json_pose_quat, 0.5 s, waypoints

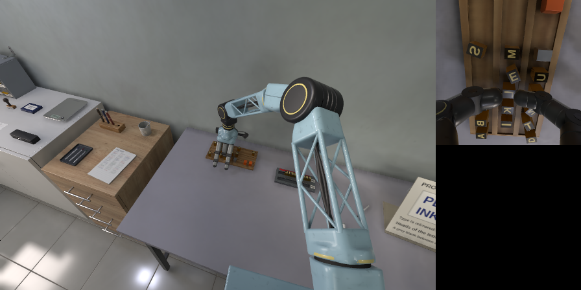R 784 370 782, 0 0 -100, -100 5 0, 14, tips 0 -20 158, 30 124 157, 0 17 160, -30 125 157. Camera 18 224 1645, 67 17 -72, 25 -97 0
{"arm": {"position": [0.784, 0.370, 0.782], "rotation": [0.001, -0.688, 0.725, -0.002], "gripper": 0.014, "thumb": [0.000, -0.020, 0.158], "index": [0.030, 0.124, 0.157], "middle": [0.000, 0.017, 0.160], "ring": [-0.030, 0.125, 0.157]}}

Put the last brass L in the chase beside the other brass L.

{"arm": {"gripper": 0.000, "thumb": [0.000, -0.014, 0.155], "index": [0.030, 0.117, 0.163], "middle": [0.000, 0.007, 0.156], "ring": [-0.030, 0.118, 0.163]}}
